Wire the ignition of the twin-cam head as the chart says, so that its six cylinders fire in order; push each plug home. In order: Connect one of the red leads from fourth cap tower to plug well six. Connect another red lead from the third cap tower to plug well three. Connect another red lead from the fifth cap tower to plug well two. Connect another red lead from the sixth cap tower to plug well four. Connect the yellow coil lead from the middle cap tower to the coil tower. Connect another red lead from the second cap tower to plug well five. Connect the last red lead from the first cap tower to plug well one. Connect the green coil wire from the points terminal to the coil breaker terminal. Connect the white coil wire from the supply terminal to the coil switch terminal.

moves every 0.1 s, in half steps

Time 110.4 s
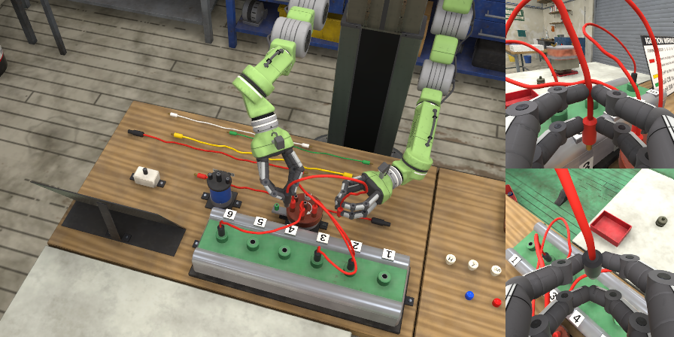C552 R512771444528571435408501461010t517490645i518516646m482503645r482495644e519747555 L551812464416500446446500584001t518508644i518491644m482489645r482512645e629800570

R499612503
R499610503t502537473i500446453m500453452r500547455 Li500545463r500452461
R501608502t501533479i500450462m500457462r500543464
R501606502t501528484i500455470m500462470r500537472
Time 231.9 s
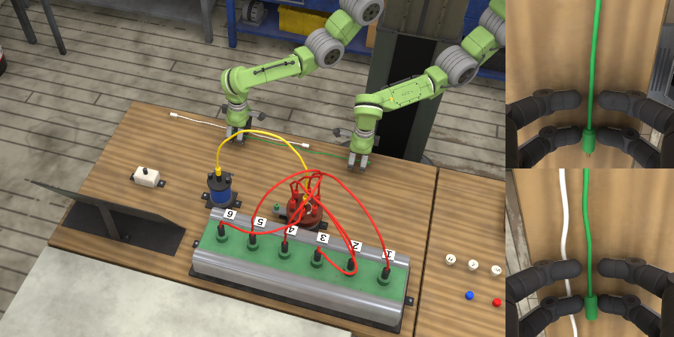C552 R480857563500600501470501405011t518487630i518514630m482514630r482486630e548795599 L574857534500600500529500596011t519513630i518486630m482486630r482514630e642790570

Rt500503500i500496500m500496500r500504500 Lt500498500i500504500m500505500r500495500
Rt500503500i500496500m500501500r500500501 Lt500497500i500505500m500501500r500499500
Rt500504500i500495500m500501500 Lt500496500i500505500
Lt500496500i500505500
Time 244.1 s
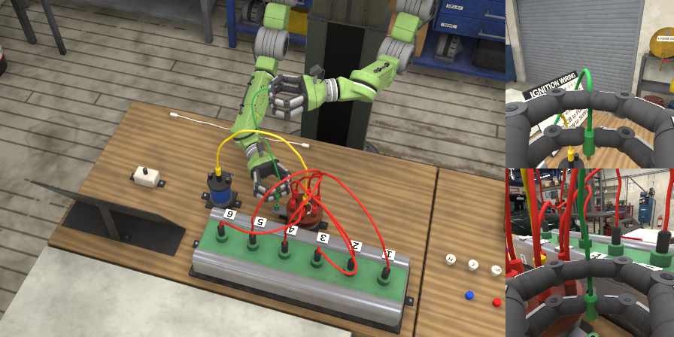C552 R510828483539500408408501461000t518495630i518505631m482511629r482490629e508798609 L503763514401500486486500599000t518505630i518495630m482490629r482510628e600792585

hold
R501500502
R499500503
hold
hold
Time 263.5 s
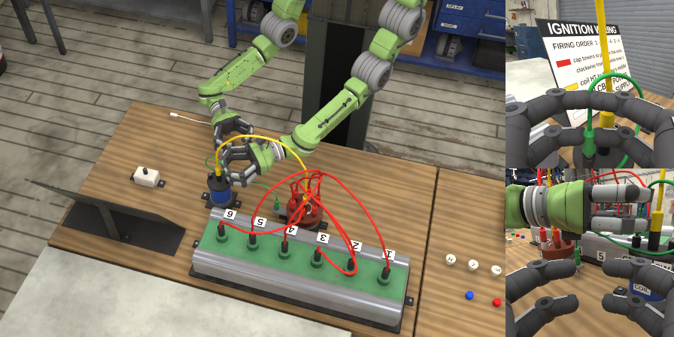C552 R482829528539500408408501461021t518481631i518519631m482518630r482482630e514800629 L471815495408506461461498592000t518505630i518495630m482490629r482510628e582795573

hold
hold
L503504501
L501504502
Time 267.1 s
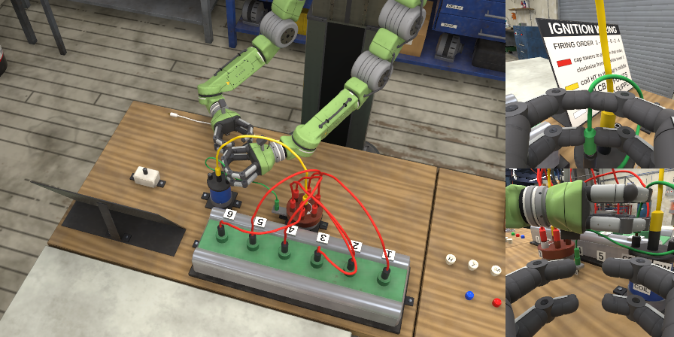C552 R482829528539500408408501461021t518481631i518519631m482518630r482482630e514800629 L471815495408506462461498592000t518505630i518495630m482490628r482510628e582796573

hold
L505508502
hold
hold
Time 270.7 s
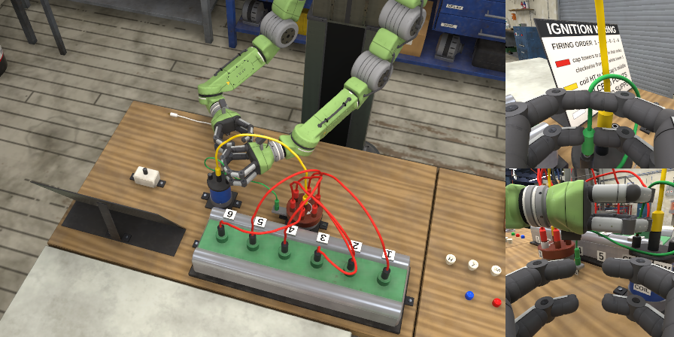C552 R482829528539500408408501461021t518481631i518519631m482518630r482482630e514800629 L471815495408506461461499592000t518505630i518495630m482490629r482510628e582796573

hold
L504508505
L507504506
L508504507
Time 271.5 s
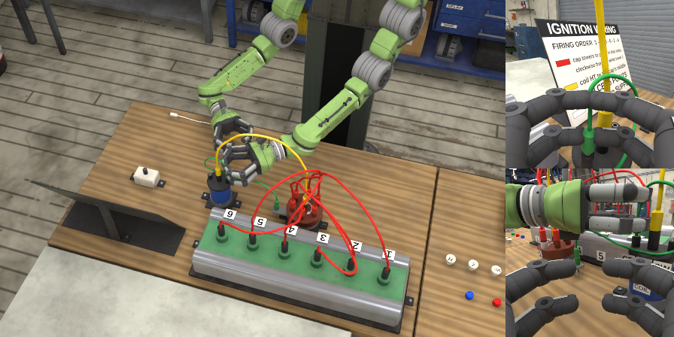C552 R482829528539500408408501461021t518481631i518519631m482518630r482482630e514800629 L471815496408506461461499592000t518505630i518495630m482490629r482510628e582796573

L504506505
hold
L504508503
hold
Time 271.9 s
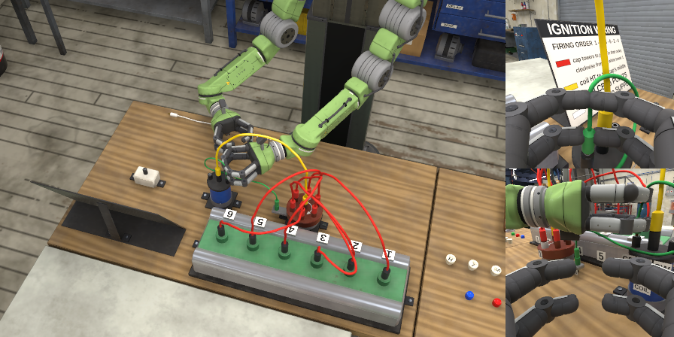C552 R482829528539500408408501461021t518481631i518519631m482518630r482482630e514800629 L471815496408506461461499592000t518505630i518495630m482490629r482510628e582796573

hold
L507522506496500506500
L508536507492500511500
L512546507494500507500
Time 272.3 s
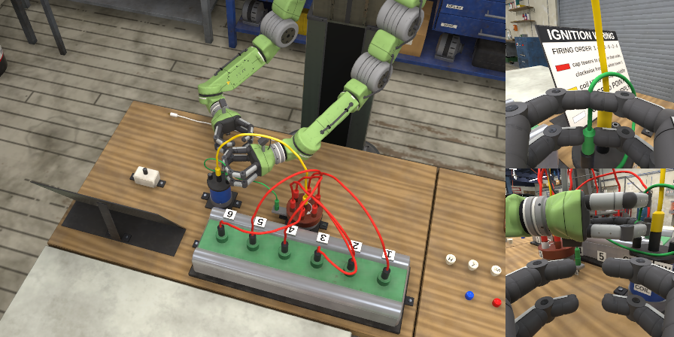C552 R482829528539500408408501461021t518481631i518519631m482518630r482482630e514799629 L471817496408499461461501592000t518505630i518495630m482489629r482510628e582797573

L512550506
L510548506
hold
L510538506
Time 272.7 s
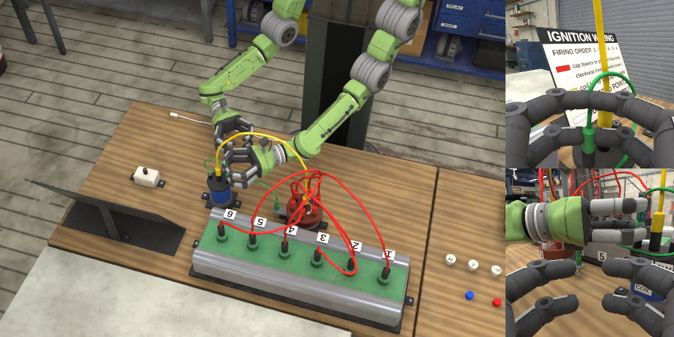C552 R482829528539500408408501461021t518481631i518519631m482518630r482482630e514799629 L471817496408497462462502592000t518505630i518495630m482490629r482510628e581796571

L507532506
L506524504
L506518504
hold
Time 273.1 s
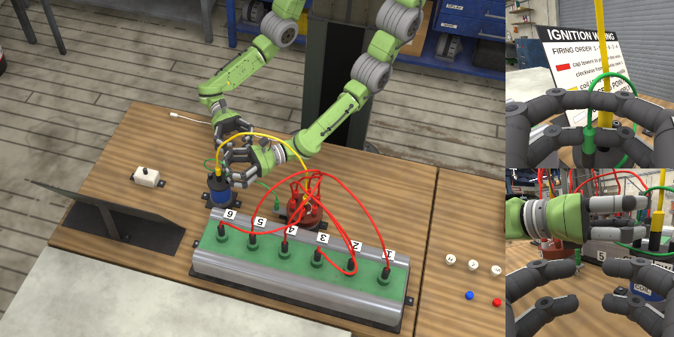C552 R482829528539500408408501461021t518481631i518519631m482518630r482482630e514800629 L471817496408499462462501592000t518505630i518495630m482490629r482510628e581797572

L506518504
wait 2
R497498504 L504516505t500479480i500532467m500533471r500468472
R494496507 L504514505t500491490i500518484m500520486r500481487
R488494517504498503500 L504512505t500507499i500496498m500500499r500500499
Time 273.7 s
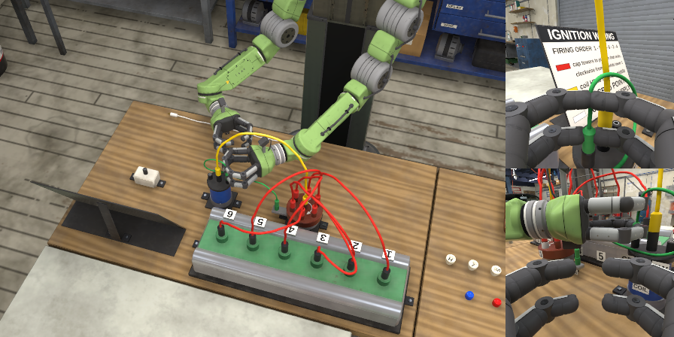C552 R481829529539501408408501461021t518481631i518519631m482518630r482482630e514800629 L471817496408499462462501592000t518507629i518495629m482489629r482510629e581797572

R481490525506496508500 L504510505t500513501i500486501m500492502r500508502
R474484534510492513500 L504510503t500512501i500485501m500491501r500509502
R473482541515490517500 Li500488502m500492501r500510502
R470478545519486522500 Lt500502501i500496501m500497500r500504501
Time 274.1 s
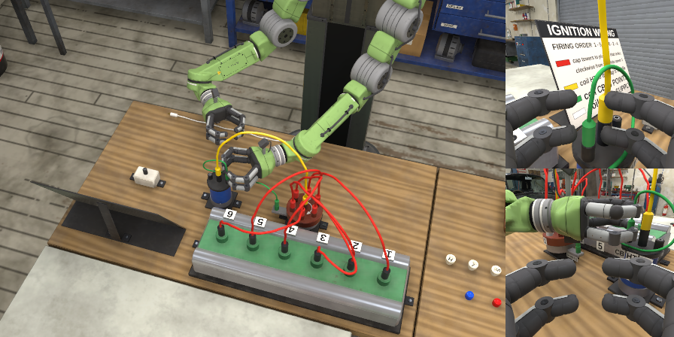C552 R475826537544513411411495455021t518481631i518519631m482518630r482482630e514798629 L471819496408500462462500592023t518520630i518481631m482480631r482520631e582797573

R469478546524484526500 L506494504
R467484547526484527500 L514494507i500501500m500502500r500498500
R468492544526484527500 L524494509
R464498541524484528500 L539492517m500501500r500499500
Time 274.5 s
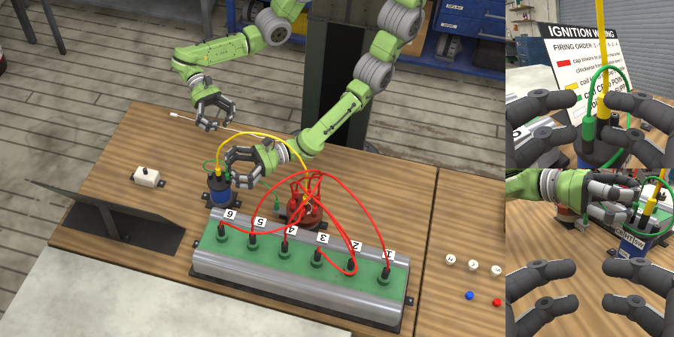C552 R469824545548535420417488445021t518481631i518519631m482518630r482482630e509795627 L474818497408500461461500592022t518519631i518481631m482481631r482519631e584798574

R463504539524484526500 L551486523
R464510537524484526500 L556490529500500500500
R464516537526484527500 L556494533501502497500
R462518536526484527500 L543506539500504491500
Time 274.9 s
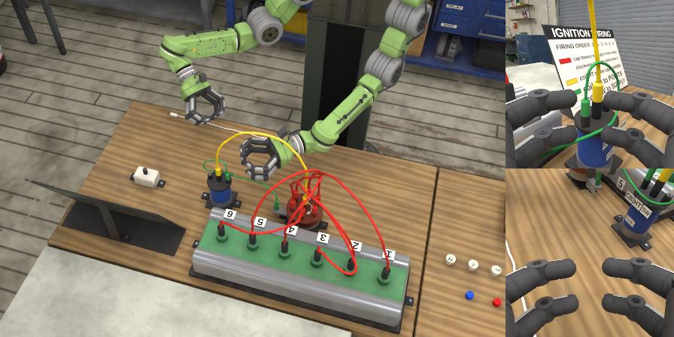C552 R460827554547558433427483434021t518481631i518519631m482518630r482482630e503793624 L485816503408501462462500592021t518519631i518481631m482481631r482518631e594802583

R462518536524484528500 L529516542499506485500
R463518535524484528500 L517522545500510476500
R463516535524486526500 L511526546501512469500
R464514537525486526500 L508528545501512464500
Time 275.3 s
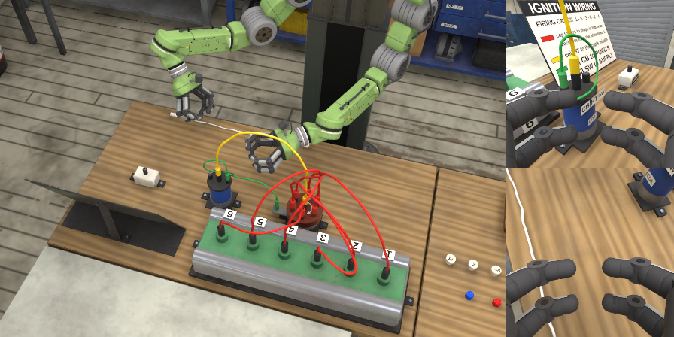C552 R451832562540577450439482423021t518481631i518519631m482518630r482482630e497791622 L489822512407517468468506595021t518519631i518481631m482481631r482518631e599802589

R463510538526484527500 L509530547503514463500
R464508537524484528500 L512526545503514463500
R463506538524484528500 L515520546502514462500
R463506539524486528500 L520512548502512462500
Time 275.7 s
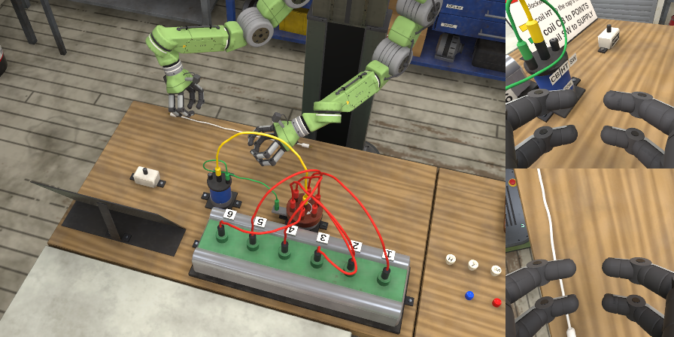C552 R441835572526592472453487412021t518481631i518519631m482518630r482482630e495790620 L492828523414546478482513598021t518519631i518481631m482481631r482518631e600799591

R463504539524486528500 L525508548503512463500
R463504539524484526500 L528506549503514463500
R465508539524484526500 L528504549503514463500
R469516532522488523500 L528504551503514463500
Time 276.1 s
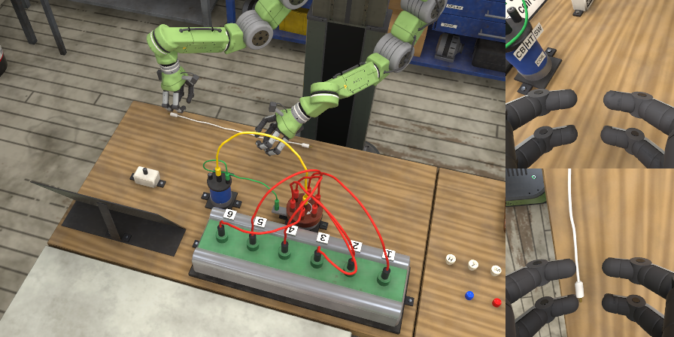C552 R433837580509599491465495406021t518481631i518519631m482518630r482482630e494792619 L498831534428568486495515599021t518519631i518481631m482481631r482518631e601796593

R475524527518490520500 L529502548503514463500
R481528520512492516500 L533504542502514462500
R490532516508494512500 L538506537502514462500
R497528508504498505500 L542506533503514463500
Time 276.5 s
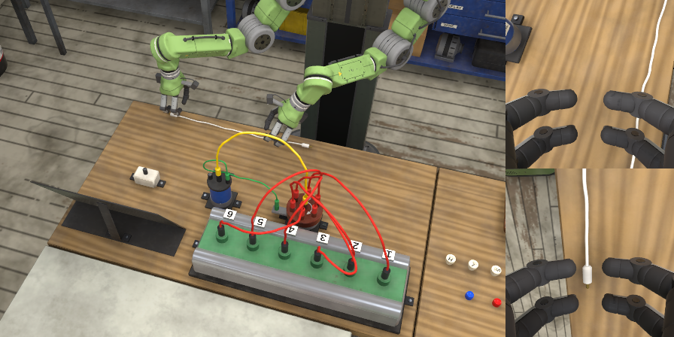C552 R428844584500600500471500404021t518481631i518519631m482518630r482482630e495796619 L506832542448585492508514599021t518519631i518481631m482481631r482518631e599793593

R501522502 L545508530503514463500
R502510499 L548510526503514463500
Re503510501 L549510523504514463500
R503498501 L549510523504514463500
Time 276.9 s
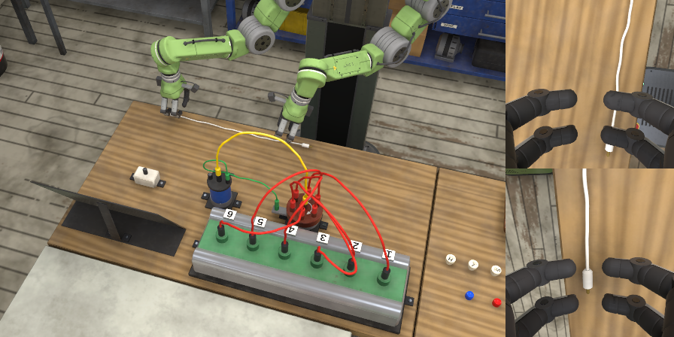C552 R428846584500600500470500404021t518481631i518519631m482518630r482482630e496797619 L517835547473596497520508598021t518519631i518481631m482481631r482518631e597789592

L549512523503514463500
L546518522502514466500
L540524519503512470500
L529532515502508477500
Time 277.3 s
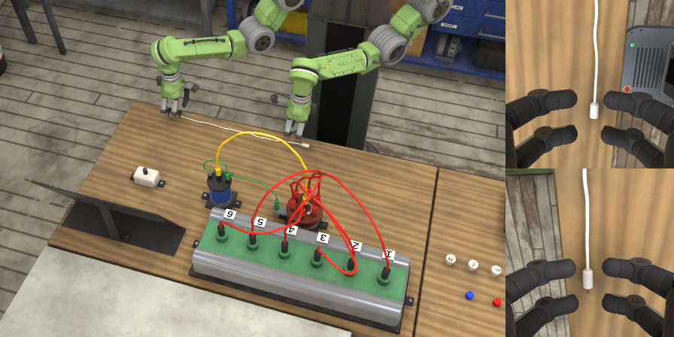C552 R428846584500600500470500404021t518481631i518519631m482518630r482482630e496798619 L526839552496600500530501595021t518519631i518481631m482481631r482518631e595786591

L520538510502504486500
L512534506501502493500
L504526503
L502514504
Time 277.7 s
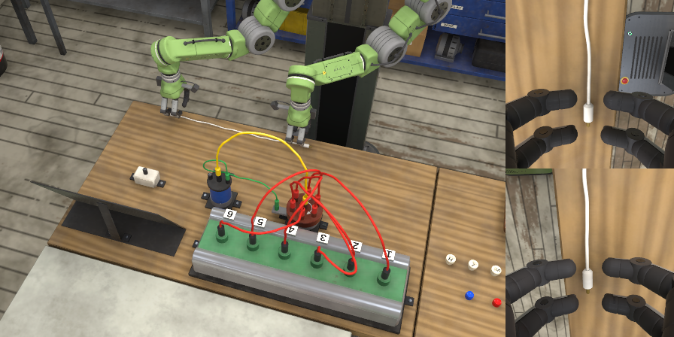C552 R428846584500600500470500404021t518481631i518519631m482518630r482482630e496798619 L528846552501600501531499595021t518519631i518481631m482481631r482518631e594788591

hold
L503500501
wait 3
R504498500
hold
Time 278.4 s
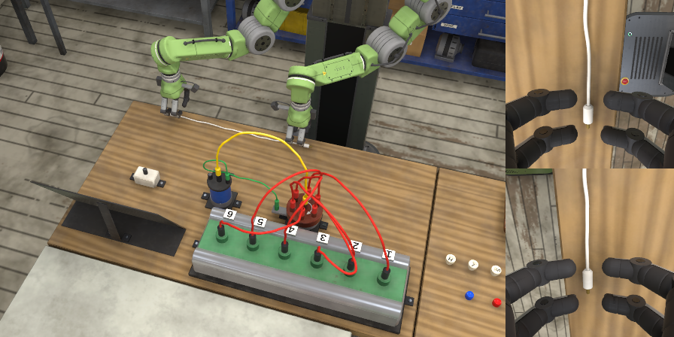C552 R428846584500600500470500405021t518481631i518519631m482518630r482482630e496798619 L528846552501600501531499595021t518519631i518481631m482481631r482518631e594788591

hold
hold
R504508503 L501508502
R505518502501502502500 L501518502
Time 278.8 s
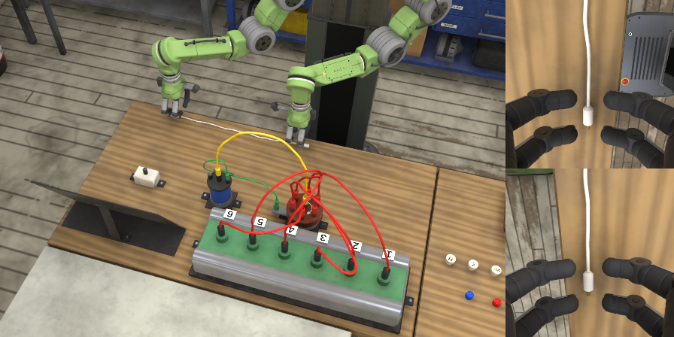C552 R429847584500600500470500405021t518481631i518519631m482518630r482482630e496798619 L528848553501600501531499595021t518519631i518481631m482481631r482518631e594788591

R507526501 L500526500498500501500
R507532501500502500500 L500528500
R506534504 L501530502499498503500
R506530504 L501530502
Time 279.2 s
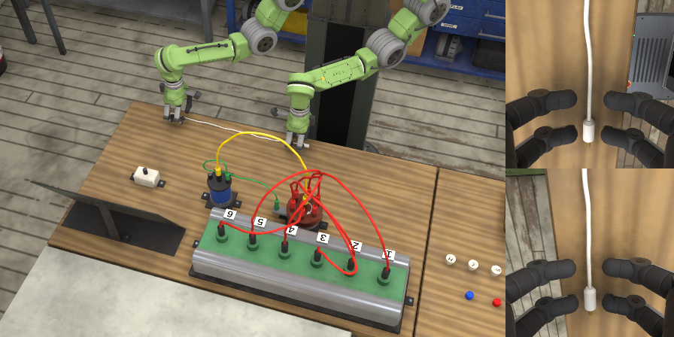C552 R430855585500600500469500405021t518481631i518519631m482518630r482482630e497799620 L527854552500600500530500595021t518519631i518481631m482481631r482518631e594790591

R505522502 L503522501
R503512501 L503512501
hold
R503502501
L500500500
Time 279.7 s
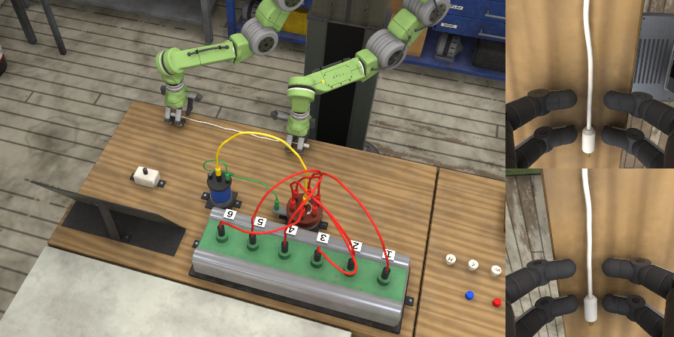C552 R430857584500600500469500405021t518481631i518518630m482518630r482482630e498800620 L528856552500600500530500595021t518519631i518481631m482481631r482518631e594791591

Rt500504500i500495500m500495500r500505500 Lt500495500i500505500m500505500r500495500
hold
Rt500504500 Li500505500m500505500r500495500
Rt500503500i500495500m500495500r500505500 Lt500497500i500505500m500505500r500495500
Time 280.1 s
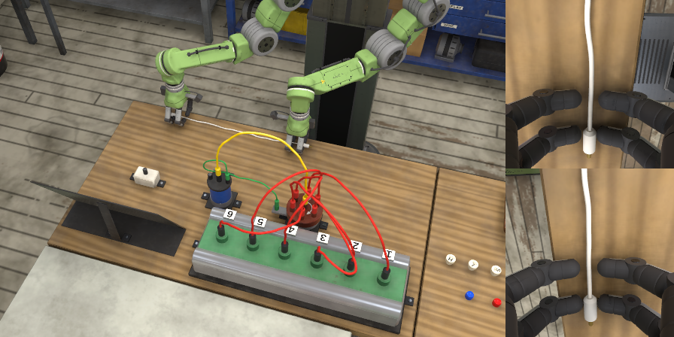C552 R430857584500600500469500405014t518485630i518514630m482515630r482485630e498800620 L527857552500600500530500595013t518515631i518485631m482485631r482515631e594791591

Rt500503500 Lt500497500i500505500m500505500r500495500
Rt500503500i500496500m500496500r500504500 Lt500497500i500505500m500501500r500499500
Rt500503500i500496500m500501500r500499500 Lt500496500i500505500
Rt500504500i500496500 Lt500496500i500505500m500500499r500500499
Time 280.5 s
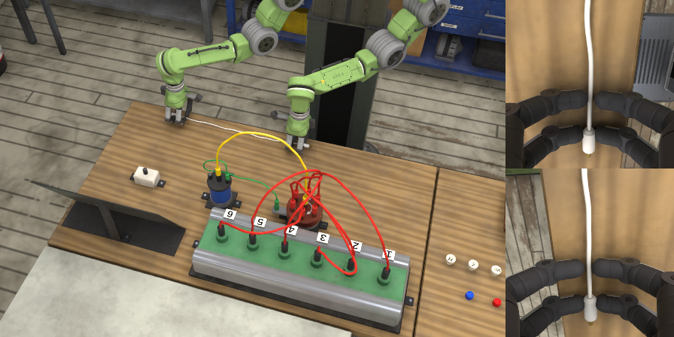C552 R430857584500600500469500405005t518489630i518510630m482512630r482487631e498800620 L527857552500600500530500595003t518511631i518491631m482487631r482513631e594791591

Rt500504500i500496500 L503500501t500496500i500505500
Rt500504500i500496500 Lt500496500i500506500
Rt500504500i500495500 Lt500495500
Rt500504500i500495500 Lt500499499i500502499
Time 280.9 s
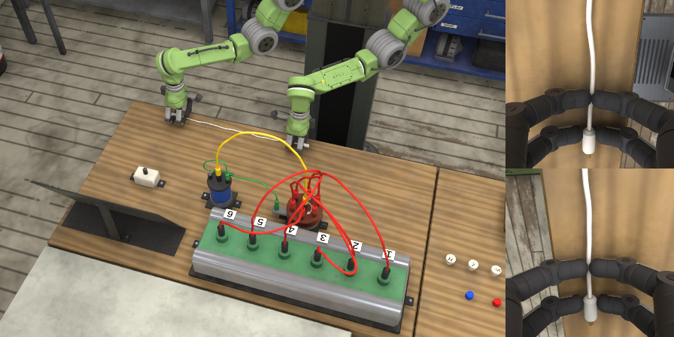C552 R430857584500600500469500405000t518492631i518507631m482514630r482486630e498800620 L527856552500600500530500595000t518508632i518494632m482487631r482513631e594791591

Rt500504497i500493496m500493497r500507497 Lt500488491i500518487m500517490r500483490
Rt500515488i500477482m500477484r500523484 Lt500479481i500531471m500531476r500469476
Rt500523478i500467466m500467470r500533470 Lt500473474i500537458m500536464r500464464
Rt500525477i500465462m500465467r500535467 Lr500465465
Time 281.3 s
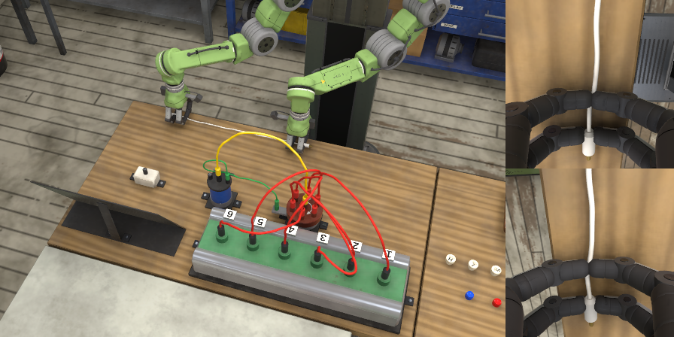C552 R430857584500600500469500405000t518493630i518506630m482511629r482489628e498800620 L527857552500600500530500595000t518507630i518495631m482489629r482510629e594791591

R503496501i500465464 L503494501t501474476i500535461m500535466r500465467
R503490501t500523480i500467466m500466469r500534469 L502490504t502475478i500534463m500535469r500465469
R504476500 L499478503
R507462501t500524479i500466465r500535468 L496462502t501475477i500535462
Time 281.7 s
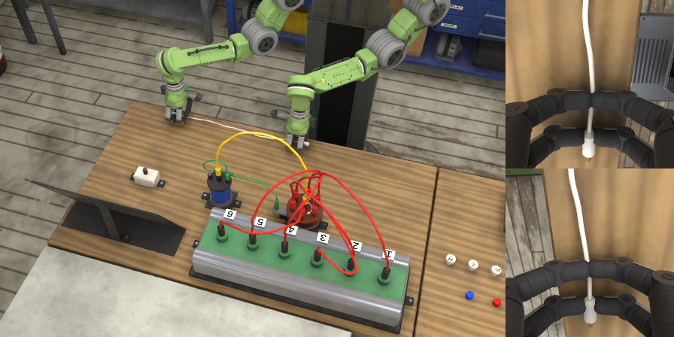C552 R430855584500600500469500405000t518495629i518505629m482510628r482489628e498800620 L527854552500600500530500595000t519506630i518496630m482490628r482510628e594790591

R508444498 L497446504
R510430498i500465464e496490495 L495430504
R510416498e493488494 L493420503t499475477e487480495
R511412499m500465468 L493412503
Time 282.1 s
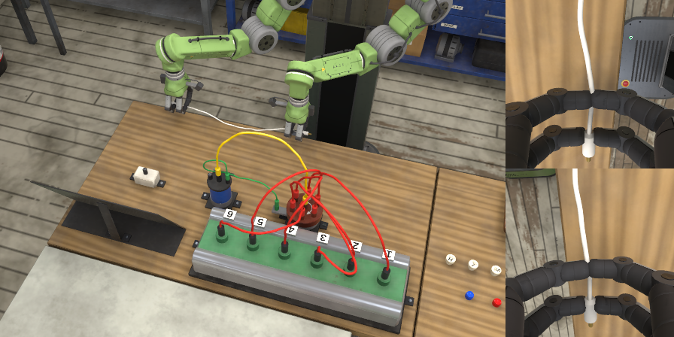C552 R432843584500600500469500405000t518495629i518505629m482510628r482490628e498798620 L526843553499600500530500595000t519506630i518496630m482490628r482510628e593786591

R509422500 L495422503
R506440499 L497442504i500535461
R506462499 L499466503t500475475m500535468
L500484500i500536460r500465468
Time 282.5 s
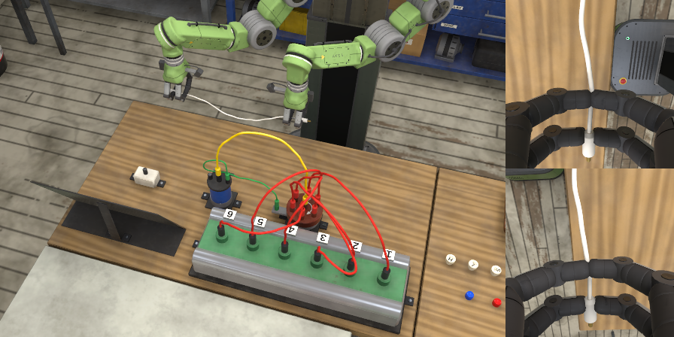C552 R433828583500600500469500405000t518494629i518505629m482510628r482489629e497792619 L525828553499600500530500595000t519506631i518495631m482490628r482510628e591781590

R503496501
Lt499475476i500535461
Re506486504 Lt499474477i500535462
Re506484504 Le500502500
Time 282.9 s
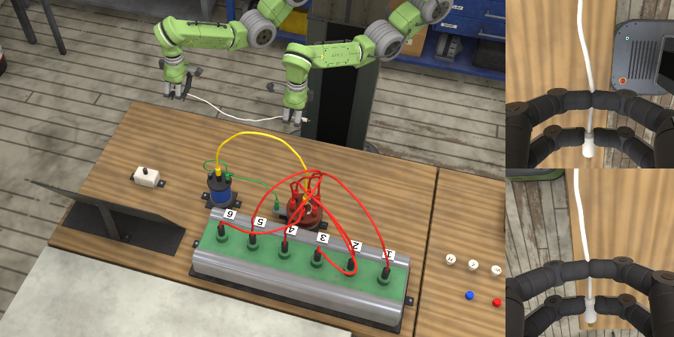C552 R433828583500600500469500405000t518494629i518505629m482510628r482489629e497791619 L524827553500600500530500595000t519507630i518496630m482490628r482510628e591781590

hold
hold
Lt500475475i500536460
hold
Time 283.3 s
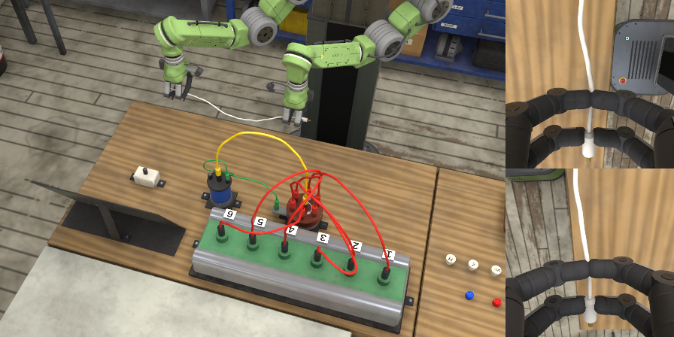C552 R433828583500600500469500405000t518494629i518505629m482510628r482489629e497789619 L524827553500600500530500595000t519506631i518495631m482490628r482510628e591781590

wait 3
Lt500475475
hold
Lm500536468
Lt499474475
Lt499474476
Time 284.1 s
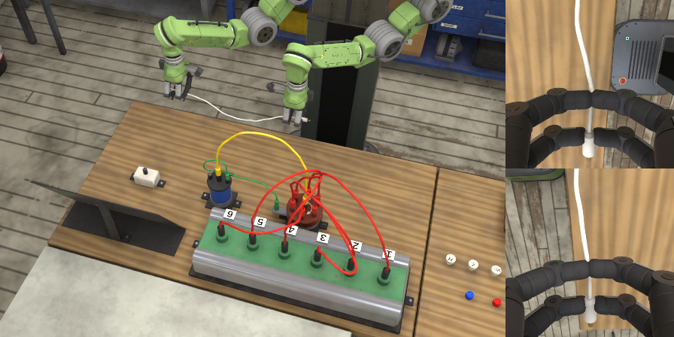C552 R433828583500600500469500405000t518494629i518505629m482510628r482489629e497789619 L524827553500600500530500595000t519506630i518496630m482490628r482510628e591781590

hold
hold
hold
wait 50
B500498500
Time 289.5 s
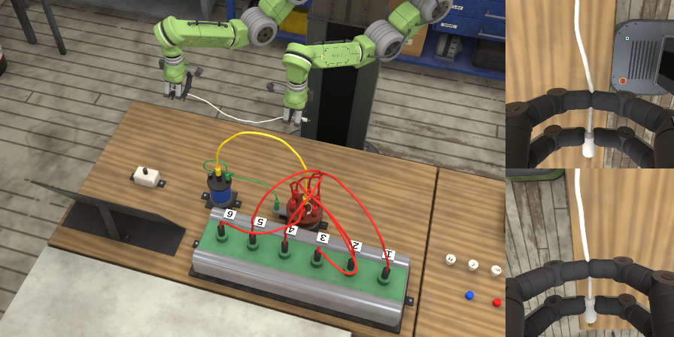C552 R433828583500600500469500405000t518494629i518505629m482510628r482489629e497789619 L524827553500600500530500595000t518506630i518496630m482490628r482510628e591781590

B500493500
B500485500
B500476500
B500468500
